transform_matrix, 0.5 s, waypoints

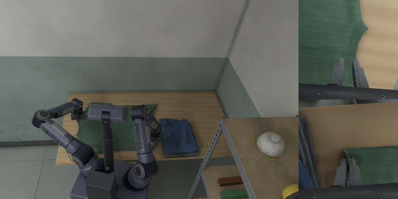R 410 -197 30, 0 0 -100, -32 95 0, 4. L 436 399 70, 0 0 -100, -33 94 0, 16. Base. Camera -716 -264 1603, 71 9 -70, 20 -98 8
right matrix: -0.947 -0.322 0.003 0.410 -0.322 0.947 0.001 -0.197 -0.003 -0.001 -1.000 0.030; gripper: 0.004
left matrix: -0.945 -0.327 0.003 0.436 -0.327 0.945 -0.001 0.399 -0.003 -0.002 -1.000 0.070; gripper: 0.016
base: 0.000 0.000 0.000

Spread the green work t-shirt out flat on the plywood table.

right matrix: -0.947 -0.322 0.015 0.410 -0.322 0.947 0.005 -0.198 -0.016 0.000 -1.000 0.030; gripper: 0.000
left matrix: -0.946 -0.324 0.011 0.440 -0.324 0.946 0.002 0.392 -0.011 -0.002 -1.000 0.058
